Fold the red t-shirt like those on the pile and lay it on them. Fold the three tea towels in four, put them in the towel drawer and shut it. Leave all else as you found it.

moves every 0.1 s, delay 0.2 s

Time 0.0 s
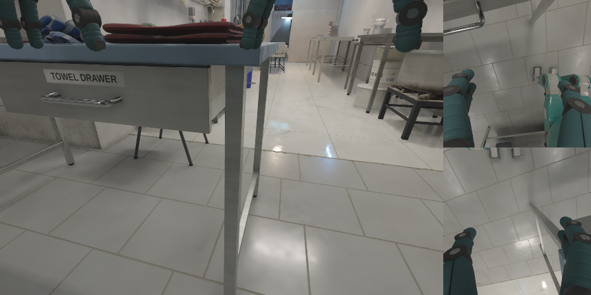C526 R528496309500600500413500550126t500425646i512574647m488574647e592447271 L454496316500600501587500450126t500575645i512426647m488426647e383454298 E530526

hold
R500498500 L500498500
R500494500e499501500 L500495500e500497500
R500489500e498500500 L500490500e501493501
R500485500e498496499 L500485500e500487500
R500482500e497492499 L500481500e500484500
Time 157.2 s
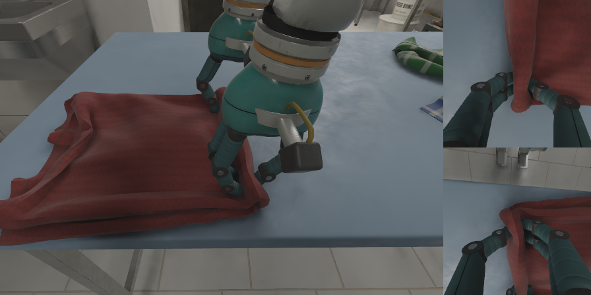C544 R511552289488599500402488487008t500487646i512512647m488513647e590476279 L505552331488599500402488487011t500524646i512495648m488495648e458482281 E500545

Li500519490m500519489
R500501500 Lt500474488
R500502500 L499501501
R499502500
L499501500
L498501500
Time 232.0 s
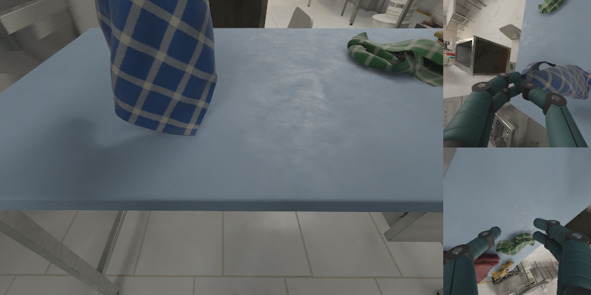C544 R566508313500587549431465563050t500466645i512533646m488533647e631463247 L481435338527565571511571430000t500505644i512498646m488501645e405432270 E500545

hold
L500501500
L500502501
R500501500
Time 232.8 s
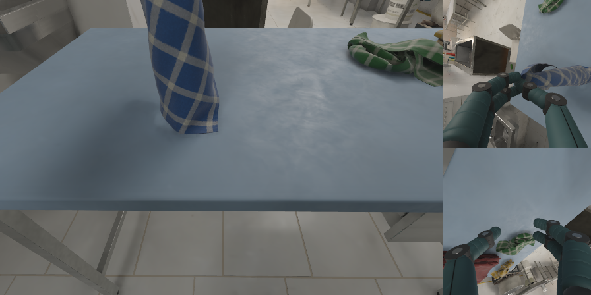C544 R566508312500587549431465563050t500466645i512533646m488533647e631463247 L481435338527565571511571430000t500505644i512498646m488501645e405432271 E500545

hold
hold
E500490
E500465
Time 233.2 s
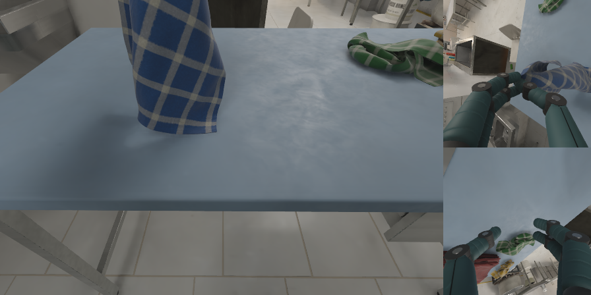C544 R566508312500587549431465563050t500466645i512533646m488533647e631464247 L481435338527565571511571430000t500505644i512498646m488501645e405432271 E500545

E500434
E500411
E500408
E500428
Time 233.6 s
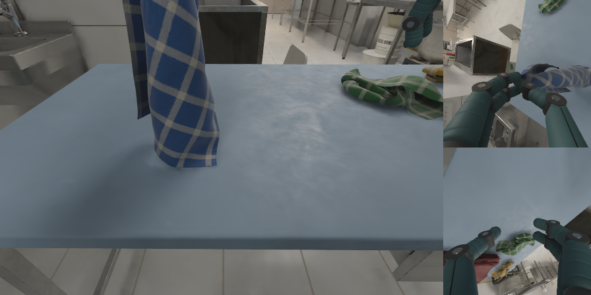C534 R566512310500587549431465563050t500466645i512533646m488533647e631468245 L481440336527565571511571430000t500505644i512498646m488501645e405437268 E500535

hold
hold
hold
hold
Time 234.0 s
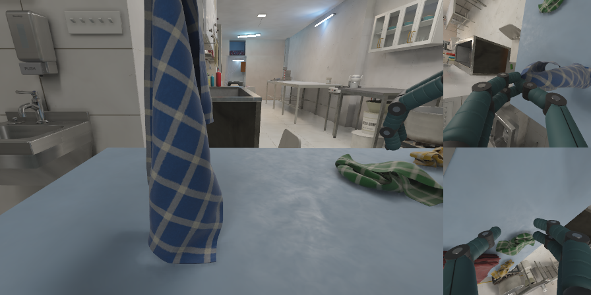C518 R566520308500587549431465563050t500466645i512533646m488533647e631476243 L481448334527565571511571430000t500505644i512498646m488501645e405445267 E500518

hold
hold
hold
hold
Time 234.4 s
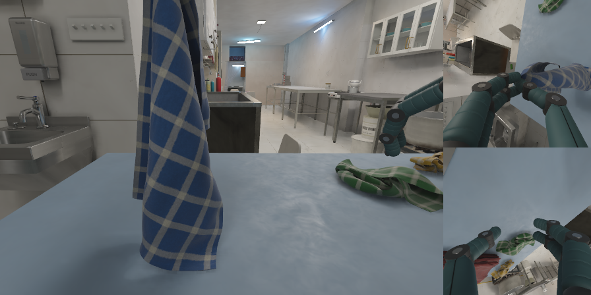C517 R566521308500587549431465563050t500466645i512533646m488533647e631476243 L481448334527565571511571430000t500505644i512498646m488501645e405445267 E500517

hold
hold
hold
hold
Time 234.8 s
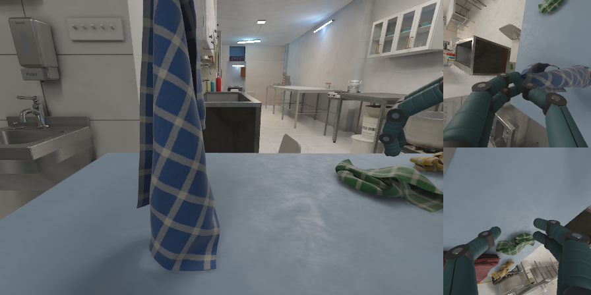C517 R566521308500587549431465563050t500466645i512533646m488533647e631476243 L481448334527565571511571430000t500505644i512498646m488501645e405445267 E500517

hold
hold
hold
hold
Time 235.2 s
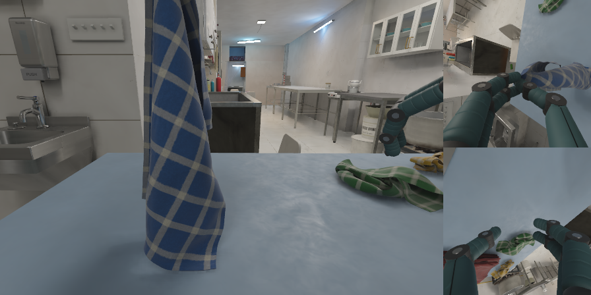C517 R566521308500587549431465563050t500466645i512533646m488533647e631476243 L481448334527565571511571430000t500505644i512498646m488501645e405445267 E500517

hold
hold
hold
hold
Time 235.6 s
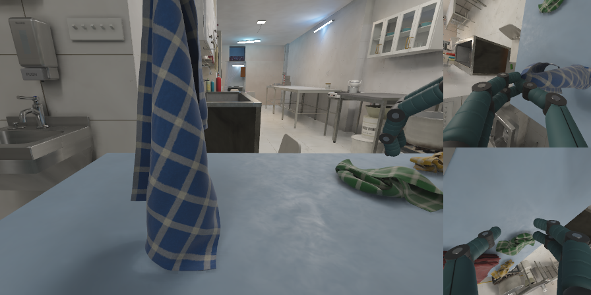C517 R566521308500587549431465563050t500466645i512533646m488533647e631476243 L481448334527565571511571430000t500505644i512498646m488501645e405445267 E500517

hold
hold
hold
hold
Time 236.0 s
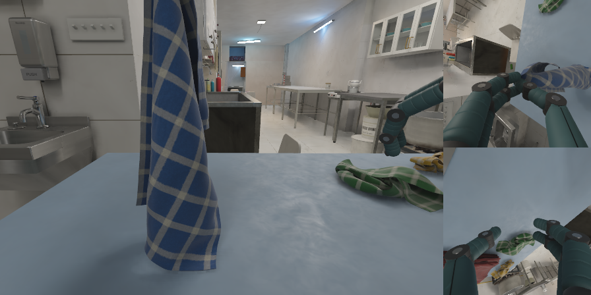C517 R566521308500587549431465563050t500466645i512533646m488533647e631476243 L481448334527565571511571430000t500505644i512498646m488501645e405445267 E500517

hold
hold
hold
hold
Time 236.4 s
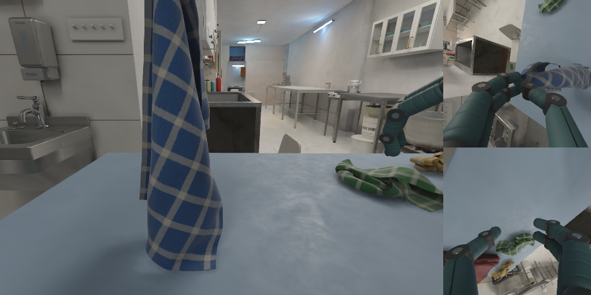C517 R566521308500587549431465563050t500466645i512533646m488533647e631476243 L481448334527565571511571430000t500505644i512498646m488501645e405445267 E500517

hold
hold
hold
hold
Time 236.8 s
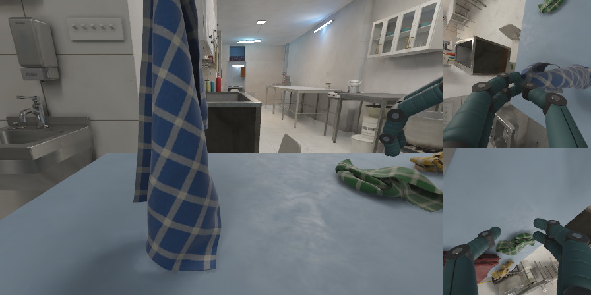C517 R566521308500587549431465563050t500466645i512533646m488533647e631476243 L481448334527565571511571430000t500505644i512498646m488501645e405445267 E500517

hold
hold
hold
hold
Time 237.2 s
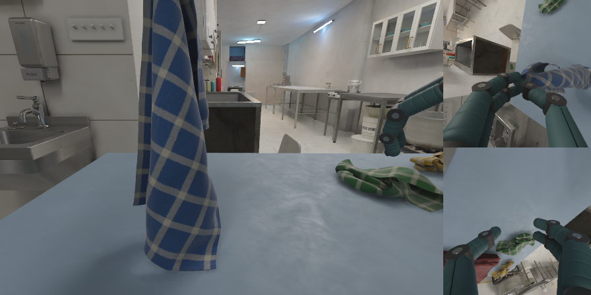C517 R566521308500587549431465563050t500466645i512533646m488533647e631476243 L481448334527565571511571430000t500505644i512498646m488501645e405445267 E500517

hold
hold
hold
hold
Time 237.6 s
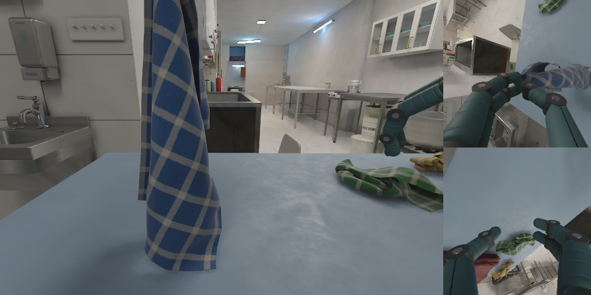C517 R566521308500587549431465563050t500466645i512533646m488533647e631476243 L481448334527565571511571430000t500505644i512498646m488501645e405445267 E500517

hold
hold
hold
hold
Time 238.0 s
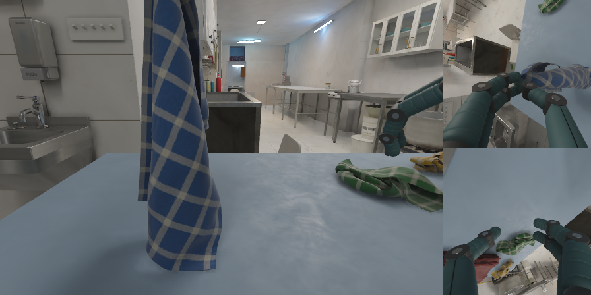C517 R566521308500587549431465563050t500466645i512533646m488533647e631476243 L481448334527565571511571430000t500505644i512498646m488501645e405445267 E500517

hold
hold
hold
hold
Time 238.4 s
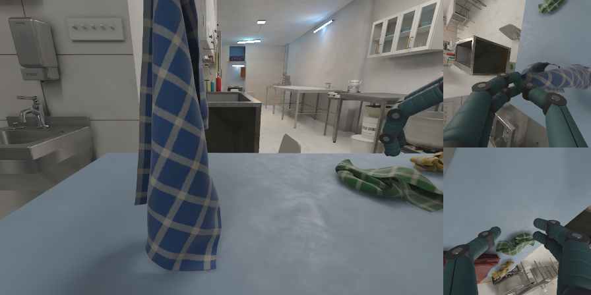C517 R566521308500587549431465563050t500466645i512533646m488533647e631476243 L481448334527565571511571430000t500505644i512498646m488501645e405445267 E500517

hold
hold
hold
hold
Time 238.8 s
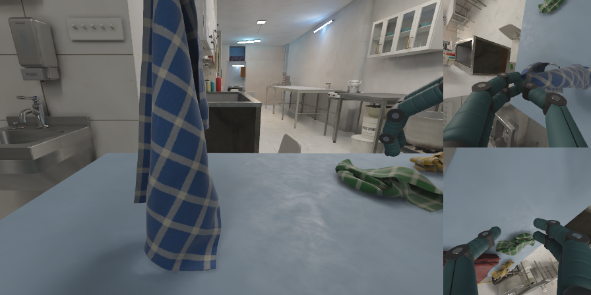C517 R566521308500587549431465563050t500466645i512533646m488533647e631476243 L481448334527565571511571430000t500505644i512498646m488501645e405445267 E500517

hold
hold
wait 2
R495499501500505506500e501498499
R491498501500509512500
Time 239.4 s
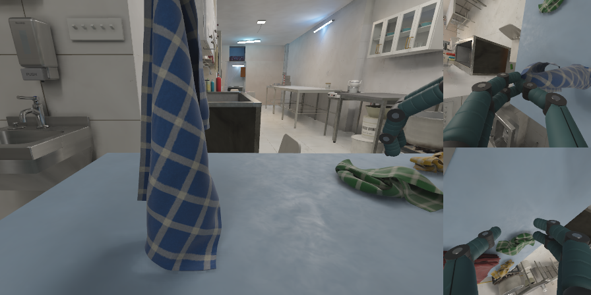C517 R566521308500587549431465563050t500466645i512533646m488533647e631476243 L481448334527565571511571430000t500505644i512498646m488501645e405445267 E500517

R491497501500511514500
R491498501500511514500
R490497502501511514500
R490497502501511514500
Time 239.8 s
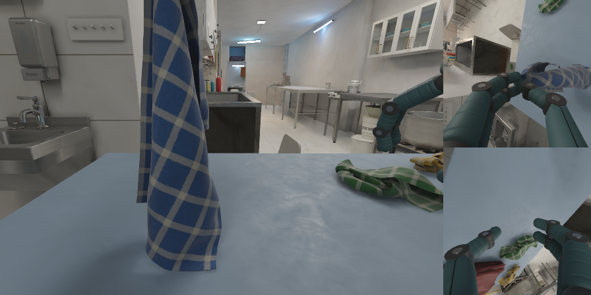C517 R563520309493587549444456570050t500466645i512533646m488533647e631477242 L481448334527565571511571430000t500505644i512498646m488501645e405445266 E500517

R490497502501511514500
R490498501501511514500
R490498501501510514500
R490498501501510514500
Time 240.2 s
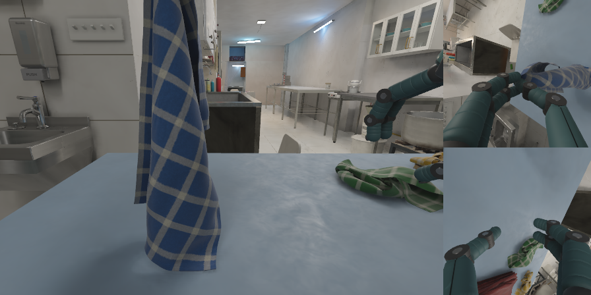C517 R558519310483583553470445578050t500466645i512533646m488533647e632480241 L481448334527565571511571430000t500505644i512498646m488501645e405445266 E500517

R490498501500511514500
R491497502500511514500
R490497502501511514500
R490498501501511514500
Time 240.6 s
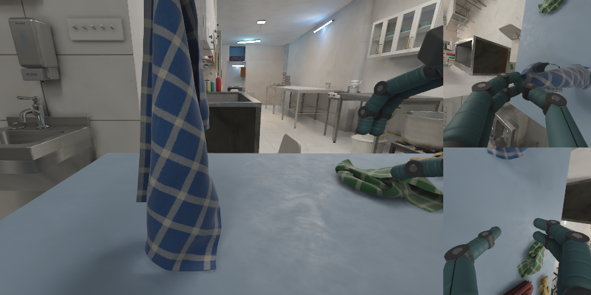C517 R554518310475579556492441580050t500466645i512533646m488533647e632483240 L481448334527565571511571430000t500505644i512498646m488501645e405445267 E500517

R490498501501511514500
R490497501501511514500e499510499
R490498501501510514500
R490498501501510514500
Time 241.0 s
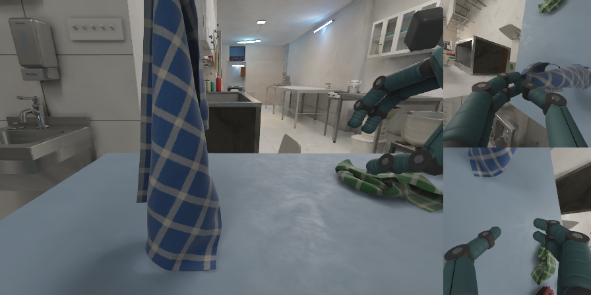C517 R549516311469571563522441578050t500466645i512533646m488533647e632489239 L481448334527565571511571430000t500505644i512498646m488501645e405445267 E500517

R490498501501511514500
R490498501500511514500
R490497502500511514500
R490497502501511514500
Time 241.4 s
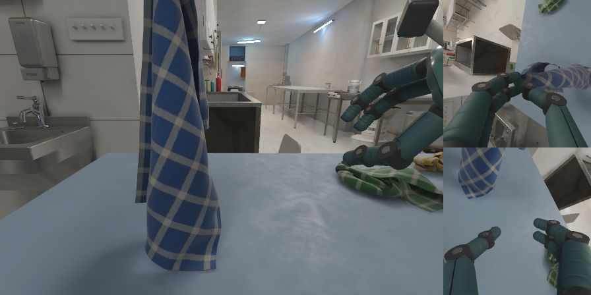C517 R545515312465564568543447573050t500466645i512533646m488533647e630495239 L481448334527565571511571430000t500505644i512498646m488501645e405445267 E500517

R490498501501511514500
R490498501501511514500
R490497501501511514500
R489498502501511514500
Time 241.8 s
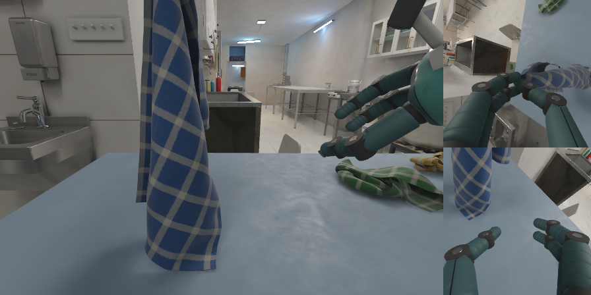C517 R540514313464556574565458563050t500466645i512533646m488533647e626504239 L481448334527565571511571430000t500505644i512498646m488501645e405445267 E500517

R482499506503507513500e481525505
R474501510505503512500e477526505
R471502513506502512500e473529504
R470501513507502513500e471529501
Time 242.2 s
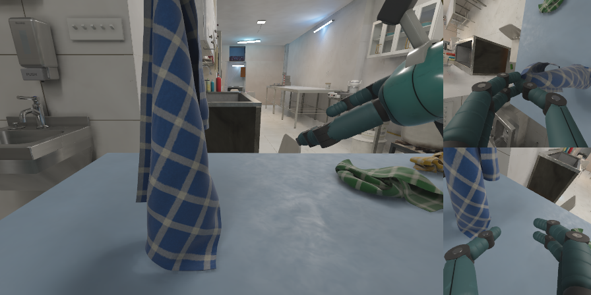C517 R534513314465547581581472552050t500466645i512533646m488533647e619516241 L481448334527565571511571430000t500505644i512498646m488501645e405445267 E500517

R471502512507502513500
R471501512507502512500
R471502512506502512500
R471501512506501513500
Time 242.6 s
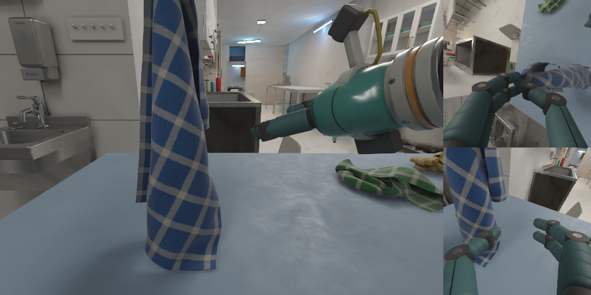C517 R521514320460532586587483547050t500466645i512533646m488533647e606528242 L481448334527565571511571430000t500505644i512498646m488501645e405445267 E500517

R471502512507501512500e466522494
R473502511507502511500e467518494
R483501507504501507500e478511495
Re492504498
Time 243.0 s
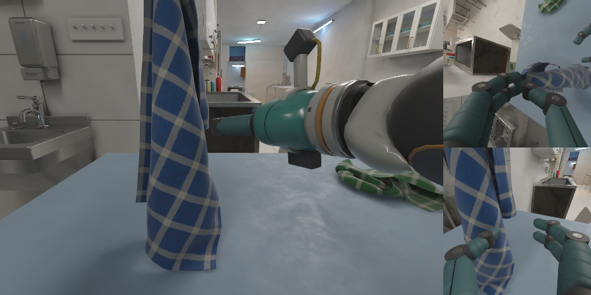C517 R508514326457516589590495544050t500466645i512533646m488533647e591539240 L481448334527565571511571430000t500505644i512498646m488501645e405445267 E500517

hold
L500501500
hold
hold
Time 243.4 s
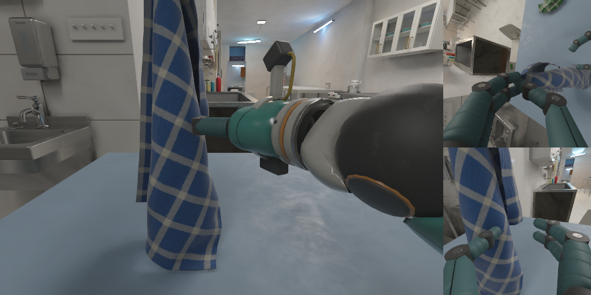C517 R503514327457510590590499543050t500466645i512533646m488533647e585542239 L481448334527565571511571430000t500505644i512498646m488501645e405445267 E500517

hold
hold
hold
R499501504500505501500t500502500i500499500m500498500
R497501508500509501500t500506499i500495499m500495499
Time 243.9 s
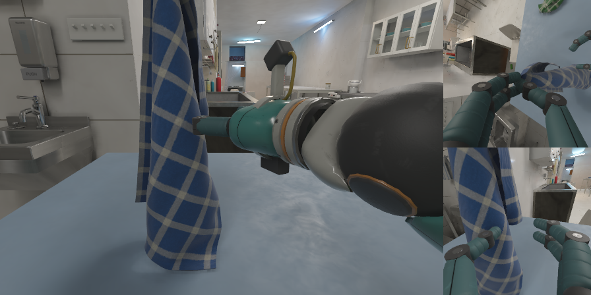C517 R504514327457510590590499543050t500466645i512533646m488533647e585542239 L481448334527565571511571430000t500505644i512498646m488501645e404445267 E500517

R496502509500510500500t500503500i500498500m500498500
R496501508500509500500t500509498i500492499m500493499e477503501
R494502508500506500500t500499501i500500501m500501501e483500504
R491501507
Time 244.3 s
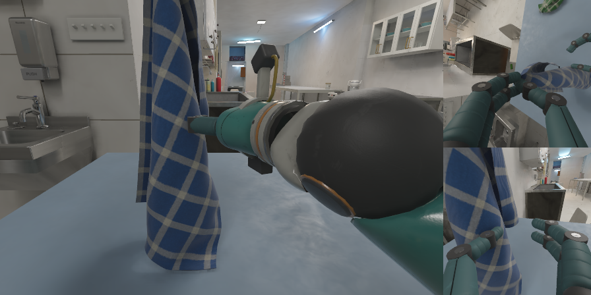C517 R503515331468510594595500532043t500470645i512530646m488530646e577544238 L481448334527565571511571430000t500505644i512498646m488501645e405445267 E500517

R489503506
R489501507m500501500
R492501509t500499500
R495501510
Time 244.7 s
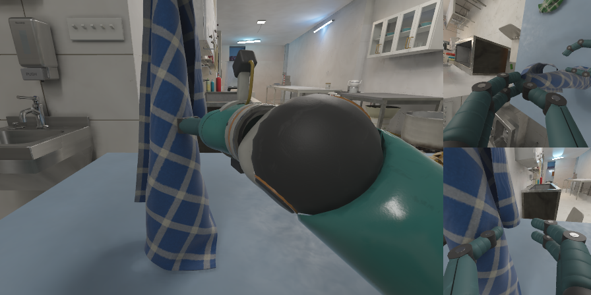C517 R499515334471509595596500529044t500469646i512530647m488530647e571544239 L481448334527565571511571430000t500505644i512498646m488501645e405445267 E500517

R497501510
R497500510
R496501511
R497501510
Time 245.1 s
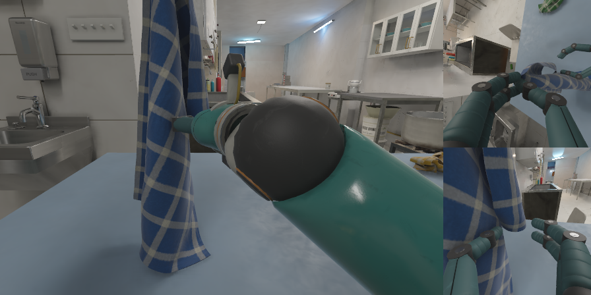C517 R496516338471509595596500529044t500469646i512530647m488530647e568543242 L481448334527565571511571430000t500505644i512498646m488501645e405445267 E500517

R498500506
hold
hold
hold
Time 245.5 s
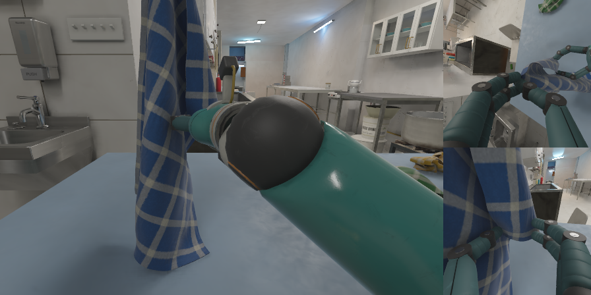C517 R495516341471509595596500529045t500468646i512530647m488530647e566542244 L481448334527565571511571430000t500505644i512498646m488501645e405445267 E500517

hold
hold
hold
hold
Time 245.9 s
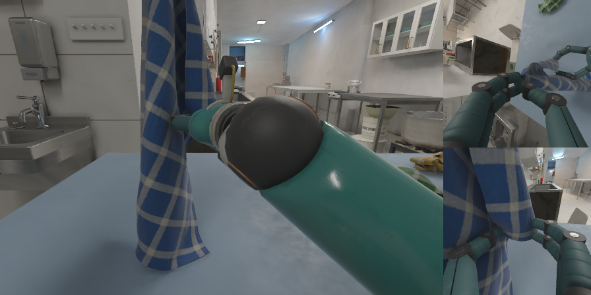C517 R495516341471509595596500529045t500468646i512530647m488530647e566542244 L481448334527565571511571430000t500505644i512498646m488501645e405445267 E500517

hold
hold
hold
hold
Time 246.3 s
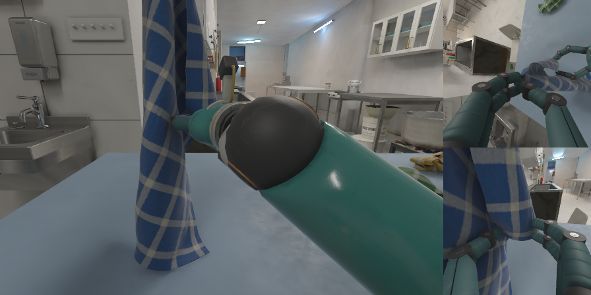C517 R495516341471509595596500529045t500468646i512530647m488530647e566542244 L481448334527565571511571430000t500505644i512498646m488501645e405445267 E500517

hold
hold
hold
hold
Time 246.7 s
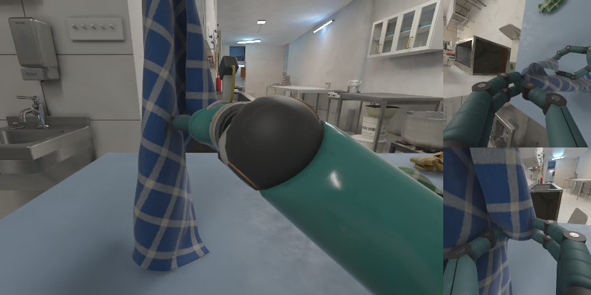C517 R495516341471509595596500529045t500468646i512530647m488530647e566542244 L481448334527565571511571430000t500505644i512498646m488501645e405445267 E500517

hold
hold
hold
hold
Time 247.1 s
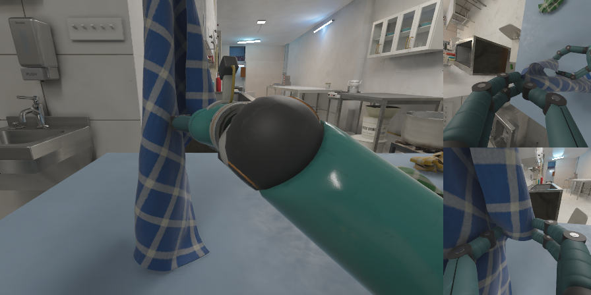C517 R495516341471509595596500529045t500468646i512530647m488530647e566542244 L481448334527565571511571430000t500505644i512498646m488501645e405445267 E500517

hold
hold
hold
hold
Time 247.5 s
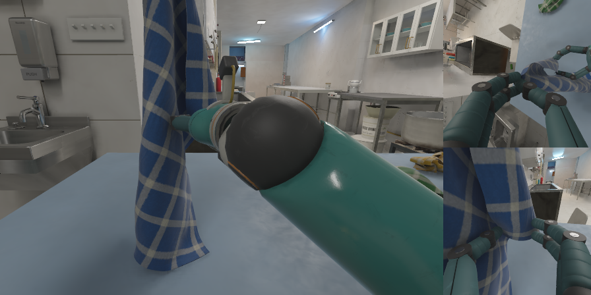C517 R495516341471509595596500529045t500468646i512530647m488530647e566542244 L481448334527565571511571430000t500505644i512498646m488501645e405445267 E500517

hold
hold
hold
hold
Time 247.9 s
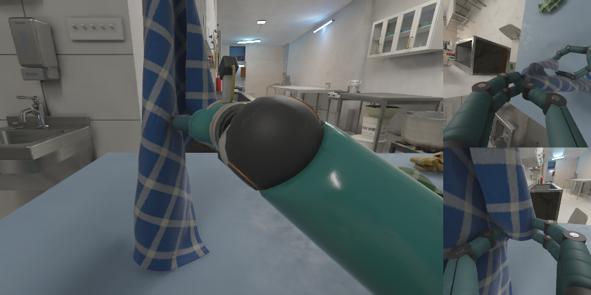C517 R495516341471509595596500529045t500468646i512530647m488530647e566542244 L481448334527565571511571430000t500505644i512498646m488501645e405445267 E500517

hold
R502500499e504499502
R508500493e510501497
R514500487e514504491
R516500484e516505488
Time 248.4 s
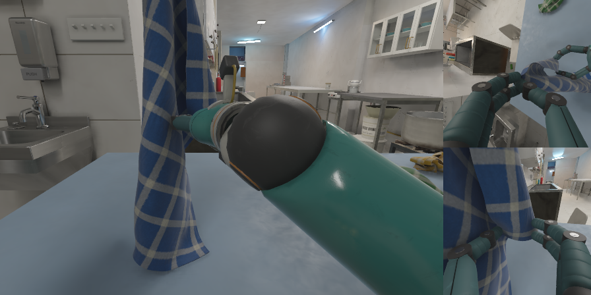C517 R496516341471509595596500529045t500468646i512530647m488530647e567542244 L481448334527565571511571430000t500505644i512498646m488501645e405445267 E500517

R517501484
R517500484
R517500484
R517500484
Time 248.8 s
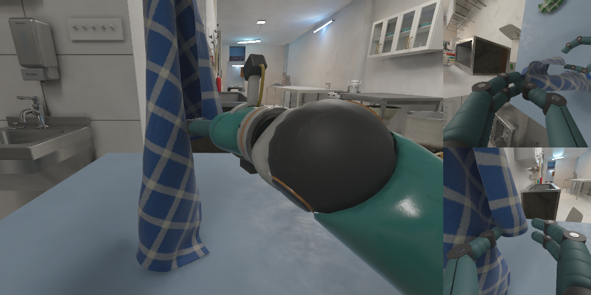C517 R503516334471509595596500529045t500468646i512530647m488530647e573544239 L481448334527565571511571430000t500505644i512498646m488501645e404445267 E500517

R516499485
R510500492505498496500e518499493
R503502499509496492500
R500502502511495491500
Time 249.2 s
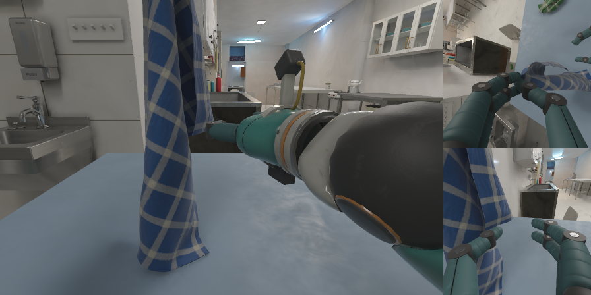C517 R510516327470507595595497530045t500468646i512530647m488530647e582546233 L481448334527565571511571430000t500505644i512498646m488501645e405445267 E500517

R499501502511494491500
R500502502511494491500
R501501502512495491500t500501500 L500499500
R500502502512496491500 L500497500
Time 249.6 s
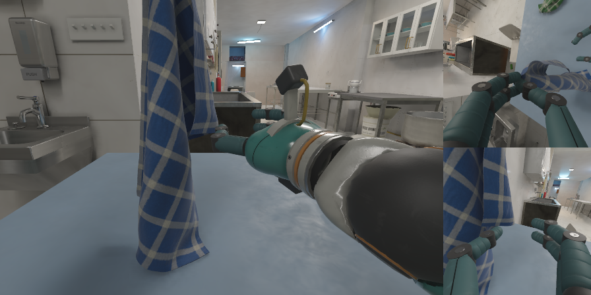C517 R510516328464498593592481535045t500468646i512530647m488530647e587545232 L481448334527565571511571430000t500505644i512498646m488501645e405445267 E500517

R500501502512496491500 L500495500
R500501502512496491500e505500497 L500494500
R500502502512496492500i500499500m500499500 L500494500
R500502502512496492500 L500495500
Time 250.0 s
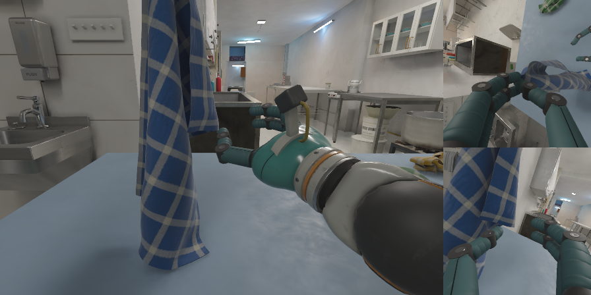C517 R510517329456486589585462536044t500469646i512530647m488530647e591544230 L481447334527565571511571430000t500505644i512498646m488501645e405444267 E500517

R500501502512497492500 L500494500
R500501502512497492500 L500494500
R500501503512498492500 L500494500
R501501503512498493500 L500494500
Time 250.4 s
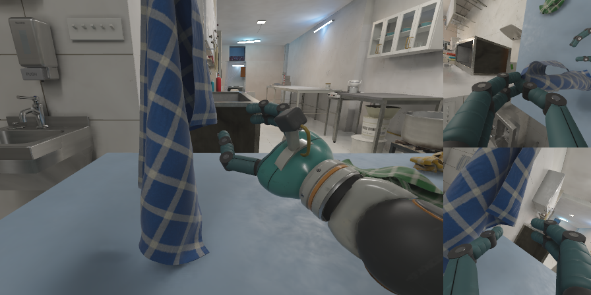C517 R510517330448475582576443531043t500469646i512529647m488530647e588547226 L481444334527565571511571430000t500505644i512498646m488501645e406443267 E500517

R501503503512498493500 L500495500
R501503503513498493500e456512485 L500495500
R500503502513498493500t500501500m500499500 L500494500
R500502502513498494500 L500494500
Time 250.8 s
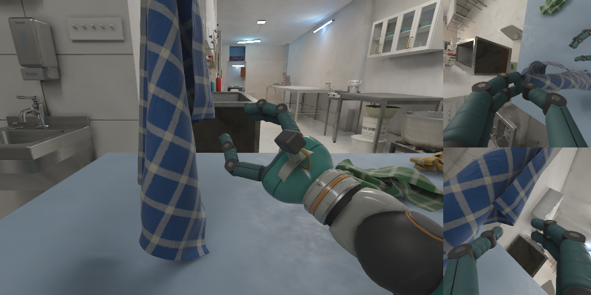C517 R510517331443467576570432523043t500469646i512529647m488530647e578552221 L481442334527565571511571430000t500505644i512498646m488501645e406442267 E500517

R500502502513499495500 L500496500
R500501502513499495500e479499505 L500495500
R499501502513499495500i500499500 L500494500
R499501503513499495500 L500494500
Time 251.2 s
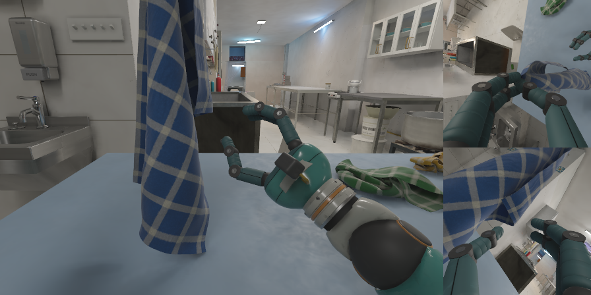C517 R510518331438458567563423509042t500470646i512529647m488529647e564554219 L481440334527565571511571430000t500505644i512498646m488501645e407441266 E500517

R500501503513499495500 L500494500
R500502503513499496500
R500502502513500497500 L500499500
R499501502513500497500 L500500500
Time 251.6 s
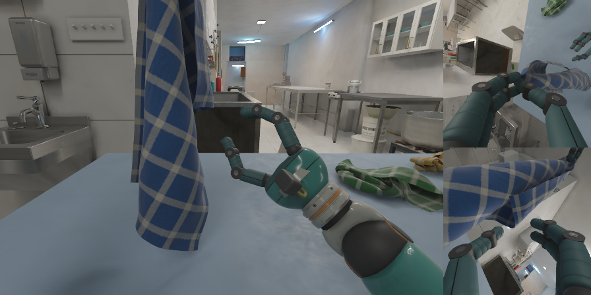C517 R510518332434450556557418494041t500470646i512528647m488529647e559552224 L481437334528565571511571430000t500505644i512498646m488501645e408440266 E500517

R499501503513500497500
R500501503514500498500
R500501502513500498500
hold
